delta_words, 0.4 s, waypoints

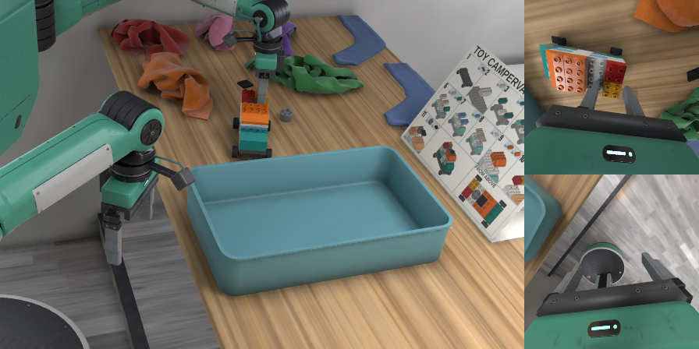R -128 799 948, 0 100 0, -28 0 -96, 110. L 92 921 1656, 1 100 -1, -1 1 100, 45. Base. Camera 1025, 6 57 82, 99 -10 0

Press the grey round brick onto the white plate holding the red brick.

R right 0 L right 11 up 23 away 9 ccw 4 open 3 B500500500
